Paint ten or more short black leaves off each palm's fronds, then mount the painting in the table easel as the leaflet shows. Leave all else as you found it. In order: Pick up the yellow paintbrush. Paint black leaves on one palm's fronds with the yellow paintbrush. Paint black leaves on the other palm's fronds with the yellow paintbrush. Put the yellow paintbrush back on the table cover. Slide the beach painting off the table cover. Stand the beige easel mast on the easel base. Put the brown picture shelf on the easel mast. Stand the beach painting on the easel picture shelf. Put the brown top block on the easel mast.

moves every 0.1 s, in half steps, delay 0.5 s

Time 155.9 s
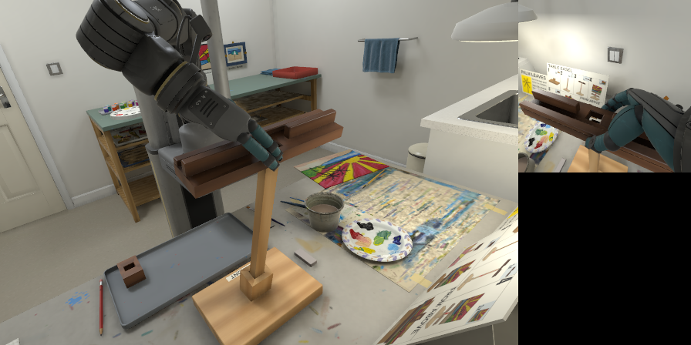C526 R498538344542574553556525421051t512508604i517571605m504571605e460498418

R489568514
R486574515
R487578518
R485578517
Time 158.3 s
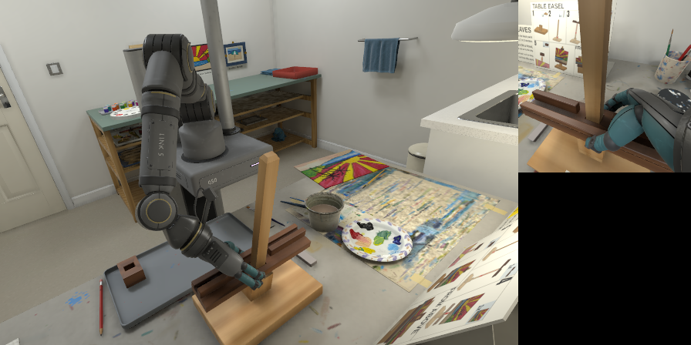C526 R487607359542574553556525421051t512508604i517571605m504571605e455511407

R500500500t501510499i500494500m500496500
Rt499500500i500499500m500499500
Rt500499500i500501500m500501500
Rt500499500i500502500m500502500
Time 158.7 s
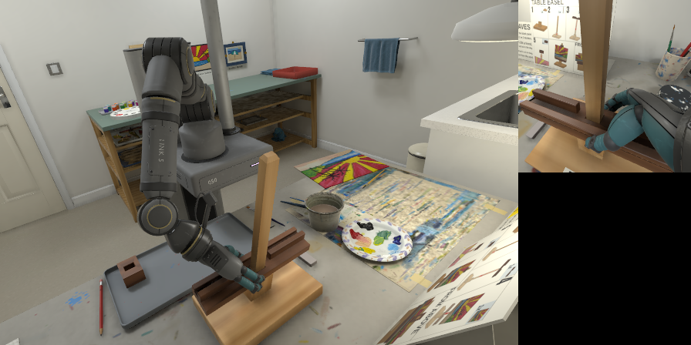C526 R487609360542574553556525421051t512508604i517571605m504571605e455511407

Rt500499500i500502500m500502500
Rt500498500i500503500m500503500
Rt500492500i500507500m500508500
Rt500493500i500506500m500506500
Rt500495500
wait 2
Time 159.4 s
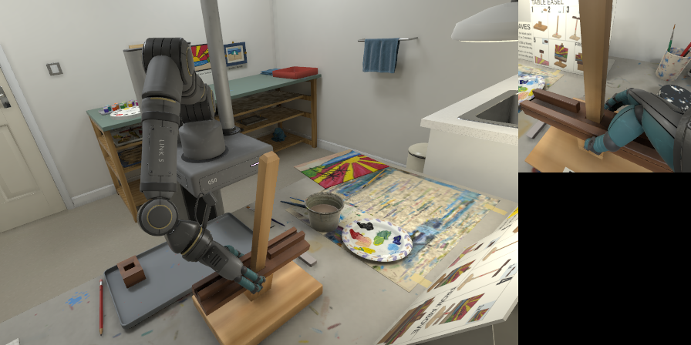C526 R487609360542574553556525421056t512505604i517574605m504574605e455511407

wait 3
R499496497
R495488493
R489480486
R485474481
R481466475
R476458471
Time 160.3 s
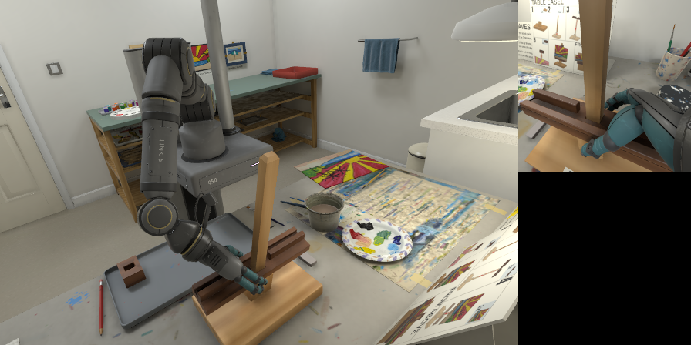C526 R487609360542574553556525421069t512498604i517580605m504580605e455511407

R476458471
R481466475
R488478483
R495488491
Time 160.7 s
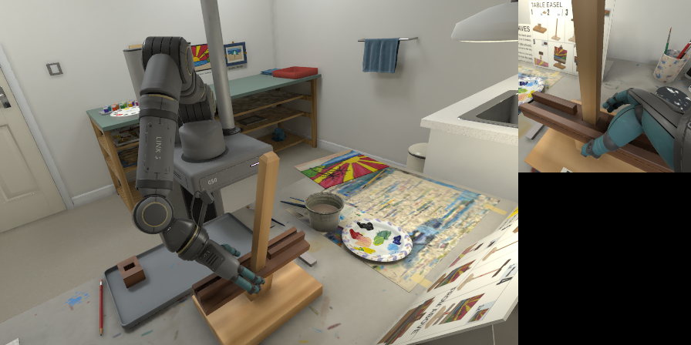C526 R485606357542574553556525421069t512498604i517580605m504580605e455511407

hold
hold
hold
B500496500
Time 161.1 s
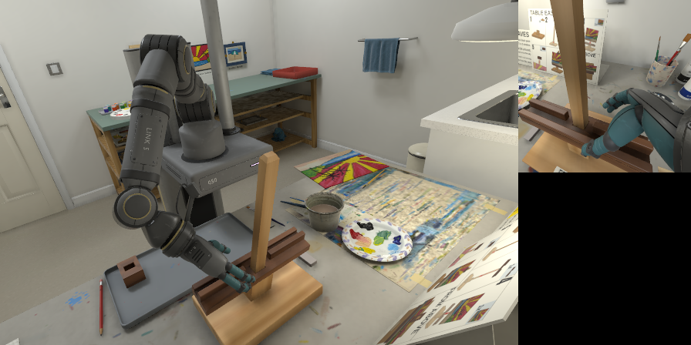C526 R481599352542574553556525421069t512498604i517580605m504580605e454510407

B500484500
R498500499 B500467500
B500453499
B500447499
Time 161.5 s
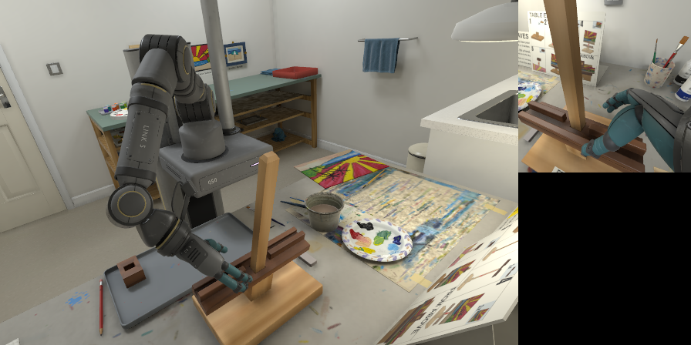C526 R481598352542574553556525421069t512498604i517580605m504580605e454510407

B500450499
B500460500
B500475500
hold
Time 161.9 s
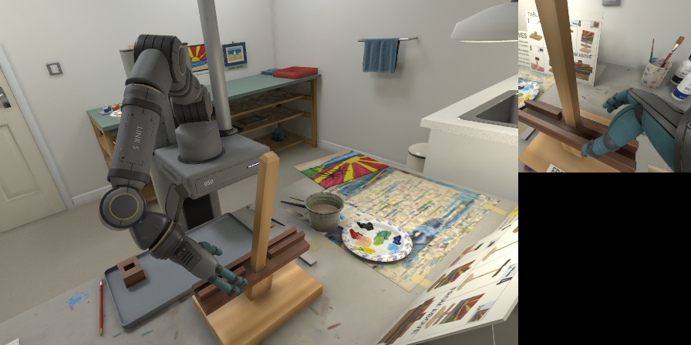C526 R474598347541574553556525421069t512498604i517580605m504580605e445510401

hold
hold
hold
hold
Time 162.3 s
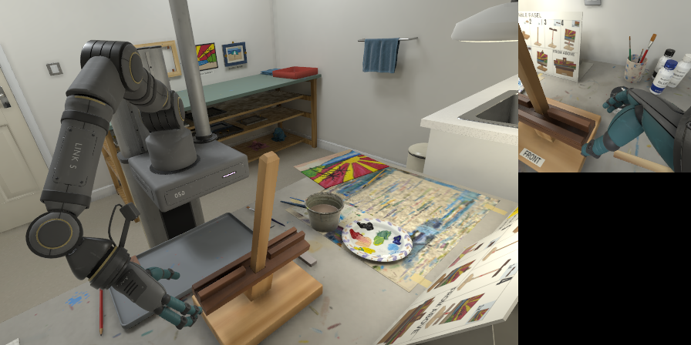C526 R457598335542574553556525421069t512498604i517580605m504580605e431510391

hold
hold
R498498514503502499500t500505500i500494500m500495500
R492496531504504500500t500511500i500489500m500489500
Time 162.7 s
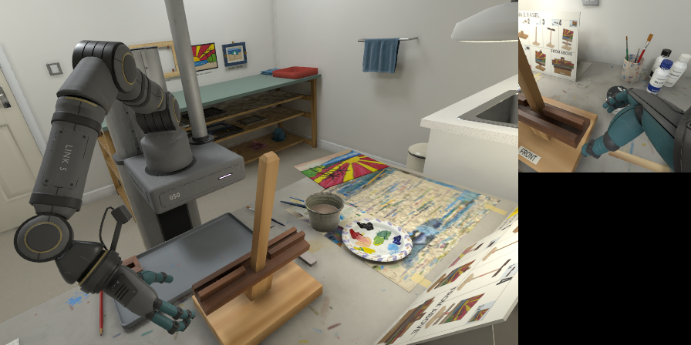C526 R458598335542574553556525421069t512498604i517580605m504580605e431510391

R485492559509508500500t500512500i500487500m500488500
R481488582513510500500t500511500i501488500m500488500
R486484602519514498500t500510500i501495500m500495500
R498484610521514497500t500504500i500495500m500495500
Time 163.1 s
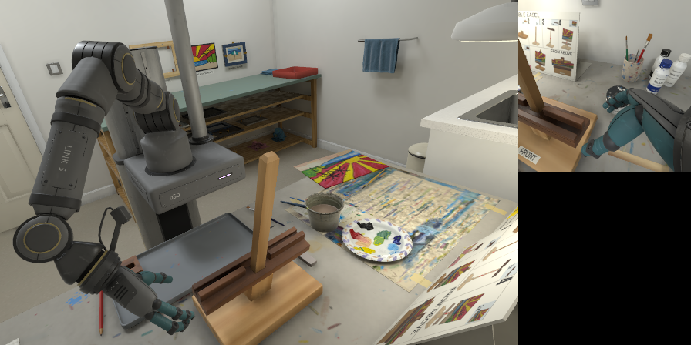C526 R457598336542574553556525421068t512499604i517579605m504579605e431510391

R522486611523516498500t500503500i500497500m500496500
R548488603523516498500t500499500i500499500m499500500
R572488590523516498500t501505500i500497500m500498500
R588490580521514497500t500502500i500499500
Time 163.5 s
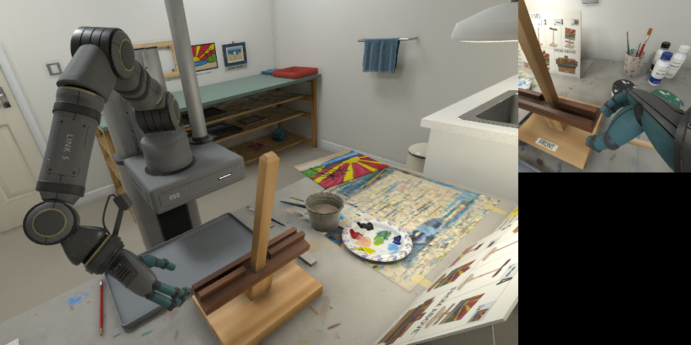C526 R454596349546570555551530419041t512512605i518565605m504566605e430502397

R594492572521514499500t500505500i500497500
R597494571521514499500t500501500i500501500m500499500
R598494569521514499500i500501500
R598492569521514497500t500499500i500501500
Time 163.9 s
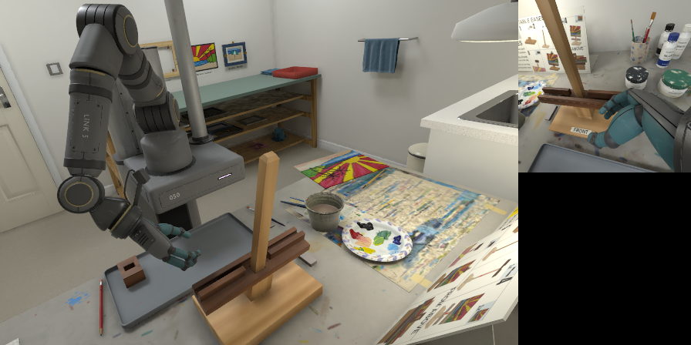C526 R462594368553561559543541419036t513515605i518562605m503564605e432493406

R596492568520516496500
R595494570519516498500
R593494574519516498500
R592496577521514499500
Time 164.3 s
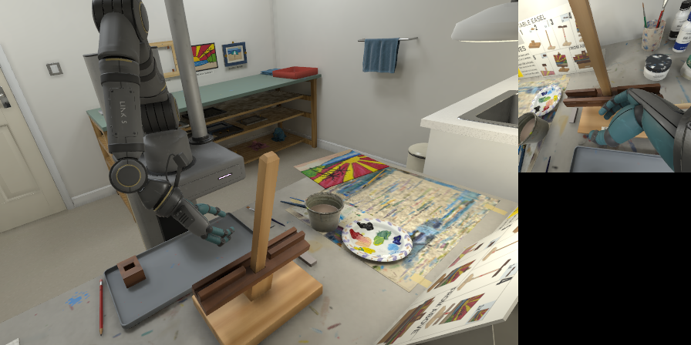C526 R479592381559553561536550422031t513518605i518561605m504562605e437489413

R588496580521516497500
R584498583523516498500
R581498585523518498500
R579500589523518498500
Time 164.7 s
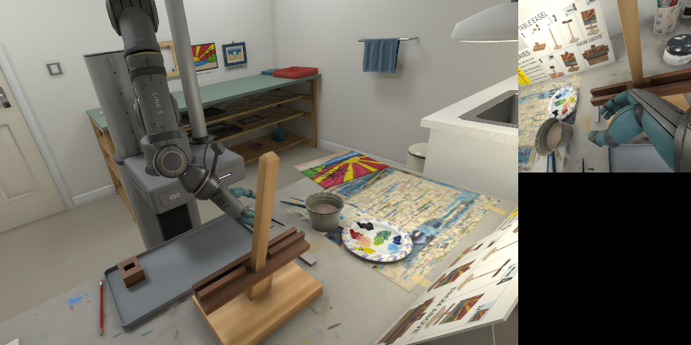C526 R497591394565545561529559425032t513517605i518562605m504562605e441487419

R575502594523518498500
R571502596523518498500
R568502599524518496500
R565504600524518496500
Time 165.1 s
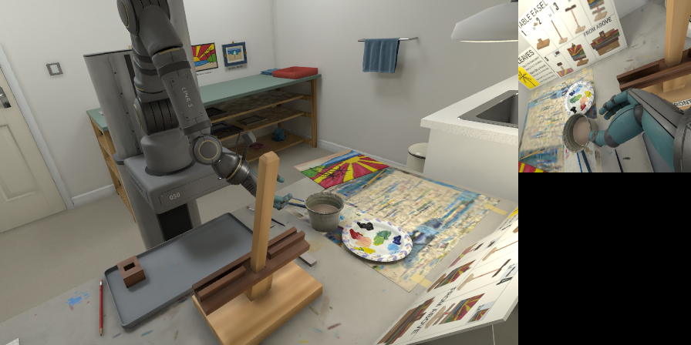C526 R513590409572536560523569431032t513517605i518562605m504562605e445487422

R560506602524520496500
R557508603525520499500
R551510607526522497500
R543516609528522498500
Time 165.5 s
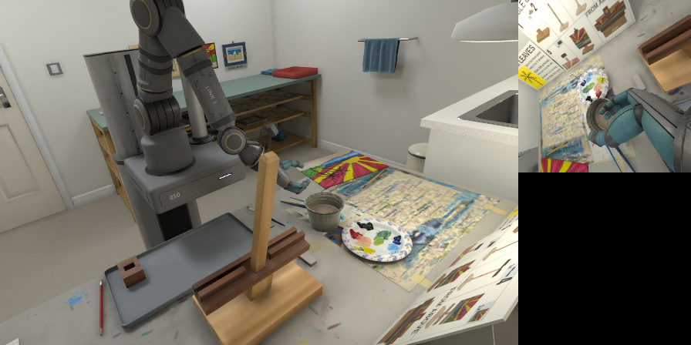C526 R526590426579526556517578440032t513517605i518562605m504562605e452488425

R530522612528522498500
R518528615528522498500
R503534614528522498500
R490540613529522496500
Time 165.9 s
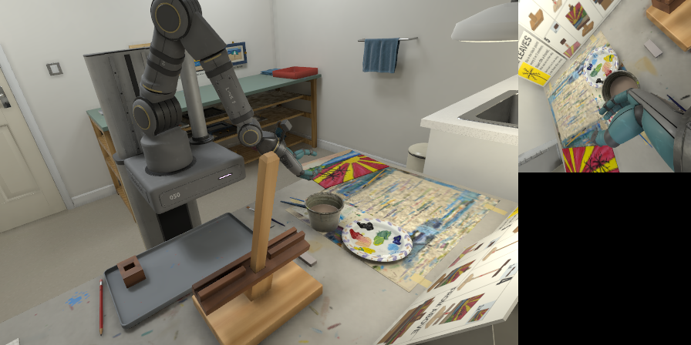C526 R537591445585517549512586451032t513517605i518562605m504562605e461491430

R477544609528522498500e560558551
R467548606528522498500e557564556
R461550605528520498500e553570561
R457552604528520498500
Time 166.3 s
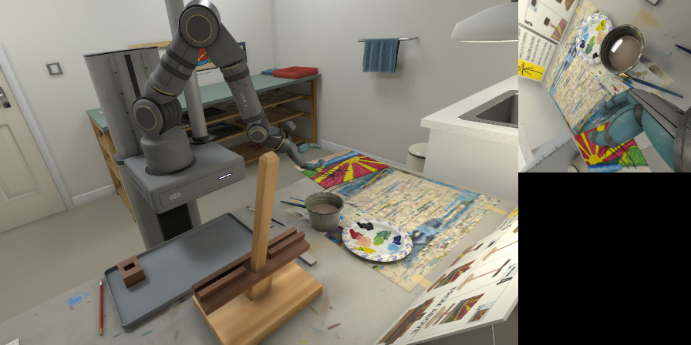C526 R542596466592507539508593465032t513517605i518562605m504562605e472497437

R456552601528520498500
R457552599526520497500
R462556588523518498500
R468562571519514498500
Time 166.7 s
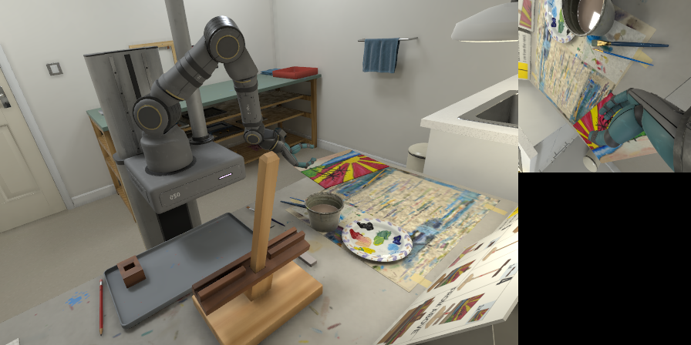C526 R537604485596500527505598481032t513517605i518562605m504562605e483509447

R480568546513508500500
R487572527507504499500
R495574511e500568533
R496572503
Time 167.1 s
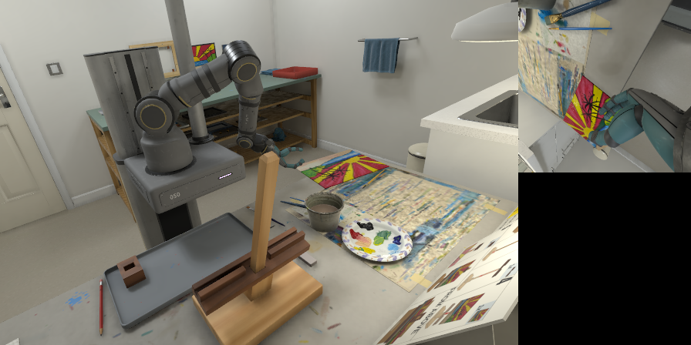C526 R530614503599495515506600496032t513517605i518562605m504562605e490524458

R498562499502500501500
R499546497
R499526497
hold
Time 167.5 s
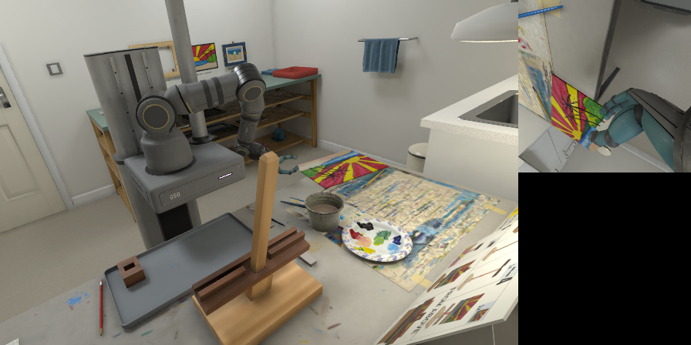C526 R527627509599493510507600502032t513517605i518562605m504562605e491539466

hold
R501498498
hold
R503498499
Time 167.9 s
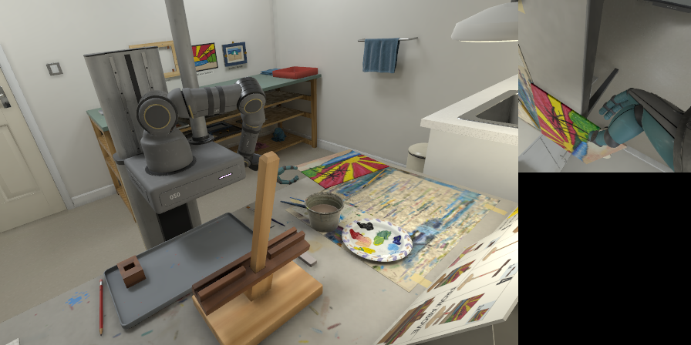C526 R527636510599494510506600502032t513517605i518562605m504562605e490546468

R512498503
R524498509
R539500516
R550498520
R556498522
R558498523
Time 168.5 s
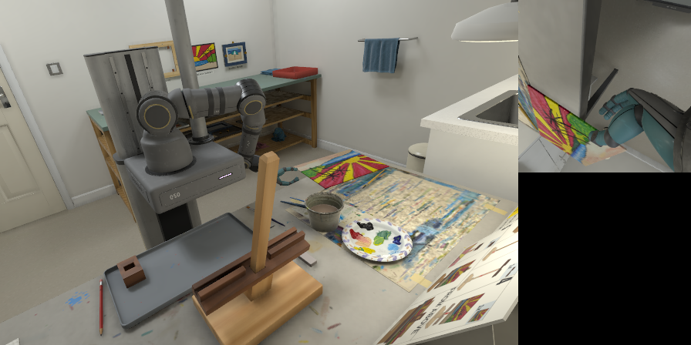C526 R527637510599494510506600502032t513517605i518562605m504562605e490547468

R550500522
R544498519
R533498514
R528498511
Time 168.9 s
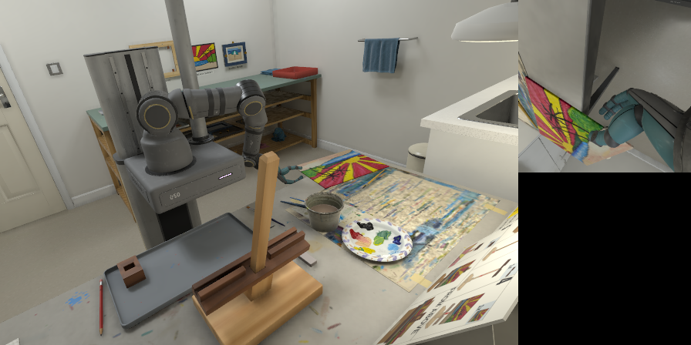C526 R535637513599493510506600502032t513517605i518562605m504562605e490548468

R522500510
R519498507
R512498503
R504498500
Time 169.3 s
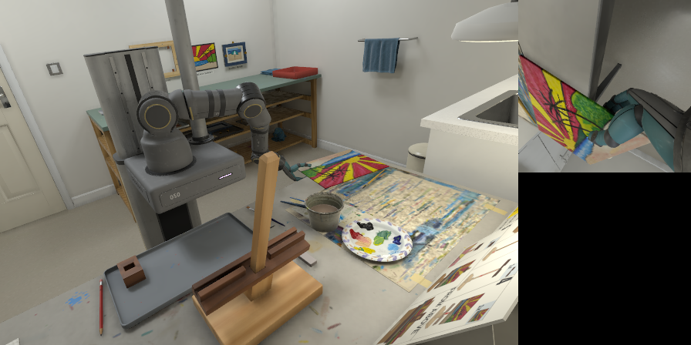C526 R544637517599494510506600502032t513517605i518562605m504562605e490550470

hold
hold
hold
hold
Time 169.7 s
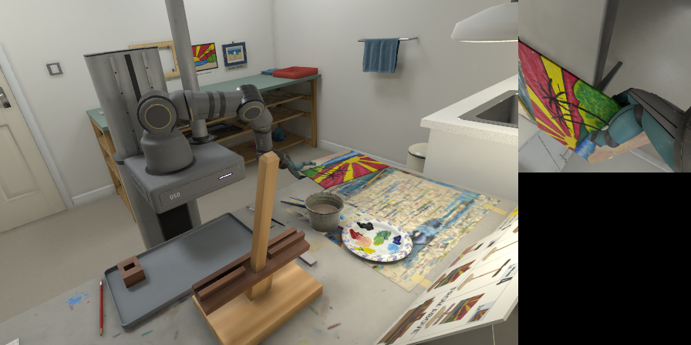C526 R548637519599494510506600502032t513517605i518562605m504562605e489551470

R499498497
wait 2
R499498497t500506500i500495500m500495500
hold
Rm500495500
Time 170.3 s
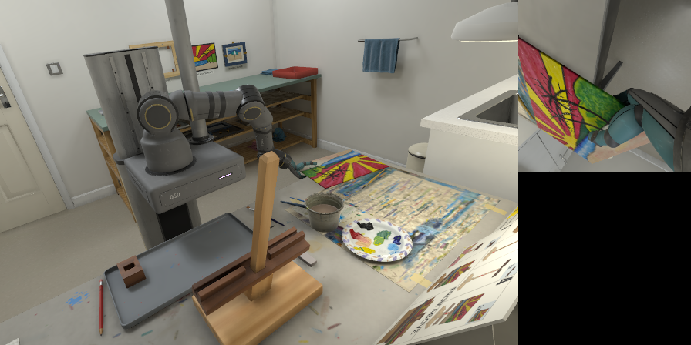C526 R548637519599494510506600502032t513517605i518562605m504562605e489551470

Rt500505500i500495500m500495500
Rt500504500i500495500m500495500
Rt500504500i500495500m500495500
Rt500505500i500495500m500495500
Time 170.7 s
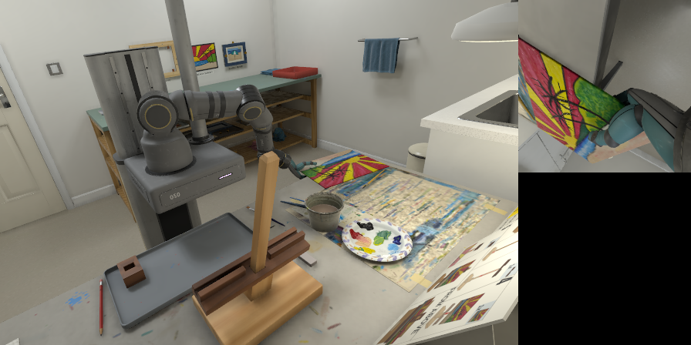C526 R548637519599494510506600502028t513519605i518560605m504560605e489551470

Rt500505500i500495500m500495500
Rt500505500i500495500m500495500
Rt500505500i500495500m500495500
Rt500505500i500495500m500495500
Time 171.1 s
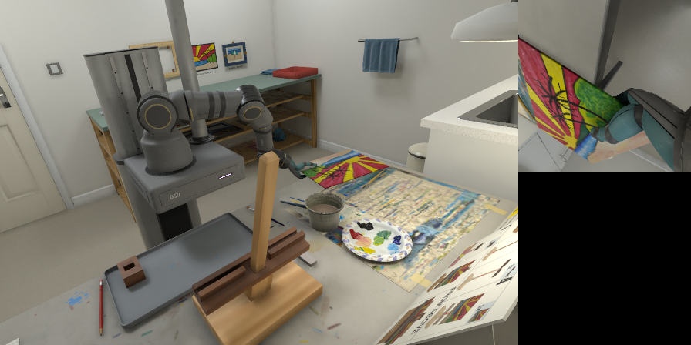C526 R548637519599494510506600502016t513525605i518554605m504554605e489551470

Rt500505500i500494500m500495500
Rt500507497i500496498m500498498
Rt502521490i499487493m500493495
Rt504533481i498480488m500489493
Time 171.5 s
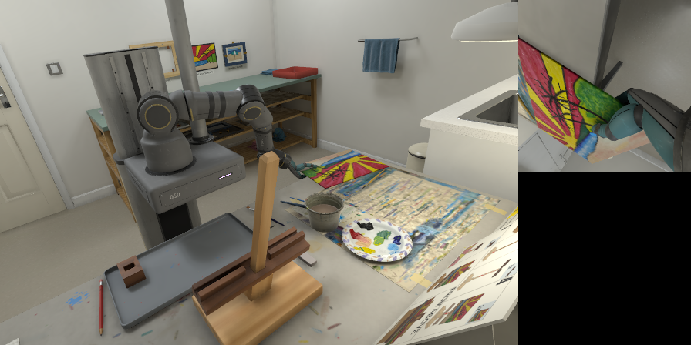C526 R548637519599494510506600502006t513530605i518548605m504548605e489551470

Rt505535478i497478486m501488493
R499498497i497478487m501488493
hold
R499496497499500497500m498488494
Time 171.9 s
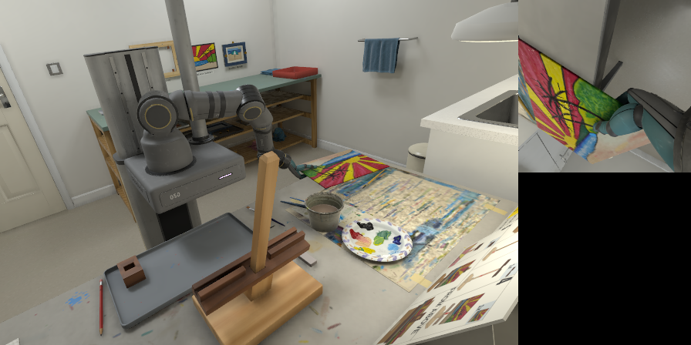C526 R548637519599494510506600502000t513533605i518545606m504546606e489551470

R499490497494500495500
R501482498487498489500e493494519
R501470498479498483500
R501462498473498478500
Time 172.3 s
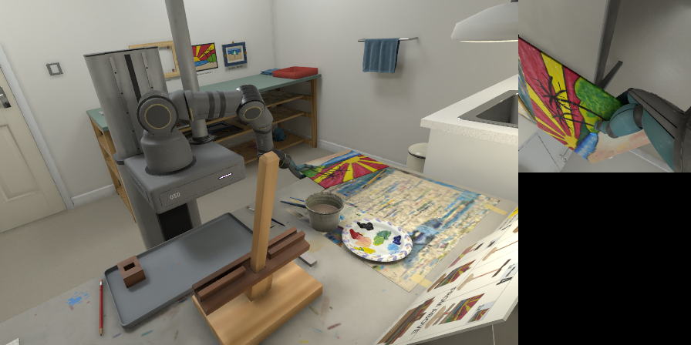C526 R548637519599494510506600502000t513535604i518544605m508545604e489551470

R499456497469500476500
R502454492467500475500
R503452484469498476500
R508446464471498477500
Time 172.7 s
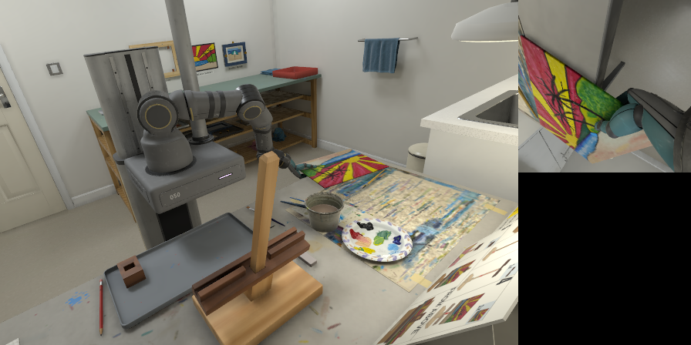C526 R548635519599490511510599497000t512535604i518544605m501544604e489550472

R515438441472498480500
R523432420474498481500
R526430408475498483500
R525428406475498483500e507440468
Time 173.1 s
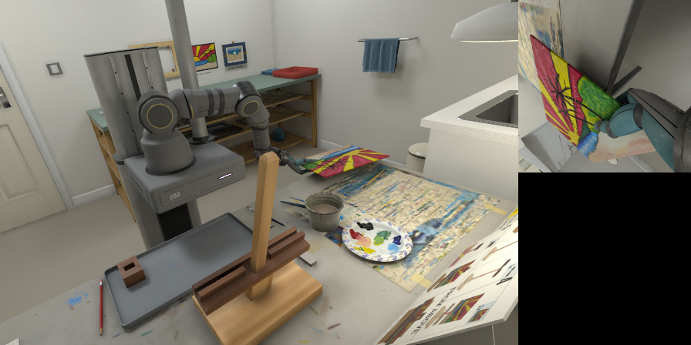C526 R548627518597479515524595479000t513534604i518545605m501544604e487548476

R525428406475498483500e502438468
R525428406476496482500e500444469
R526428404475498483500e497444465
R526428404475498483500e494448466
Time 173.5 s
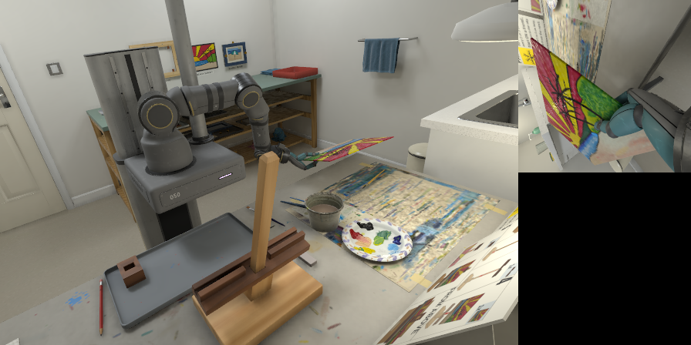C526 R551616508593471521535586463000t513534604i518545605m501544604e489539472

R526428404475498483500
R522428404476498484500
R518430402476498484500
R509434398476498484500
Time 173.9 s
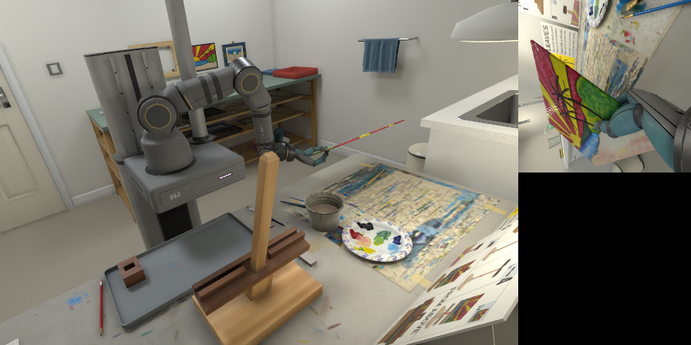C526 R555603492590466528544576451000t513534604i518545605m501544604e489527466

R499440395477498482500
R487446394479498483500e488470470
R474452392480498486500e490474471
R463460393482500487500e491480469
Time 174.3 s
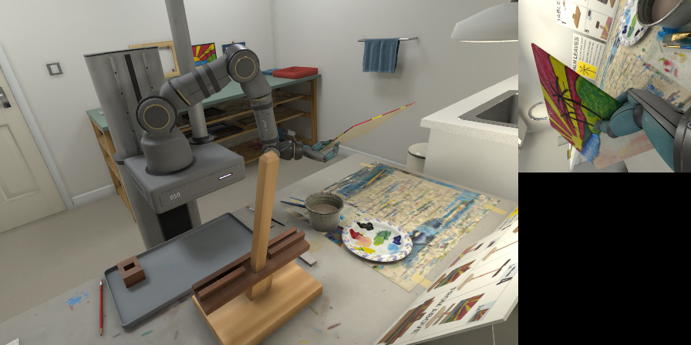C526 R560591475586463535551563441000t513534604i518545605m501543604e487518459

R451468394486500489500t504534478i498477486e495486464
R440478398487500489500e498494463
R434482402489500490500e500500462
R431486403489500490500e503506461
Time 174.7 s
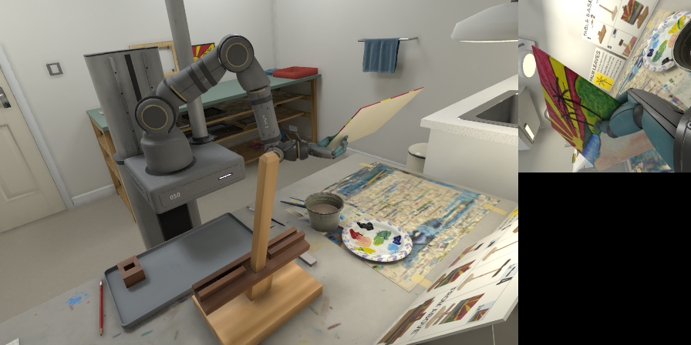C526 R559580457582461542557549434000t513534604i517544605m501543604e485512453

R431488404489500490500e506512461
R429488404491500491500e507516459
R426490405491500491500e506520454
R425492406492500489500e506524450
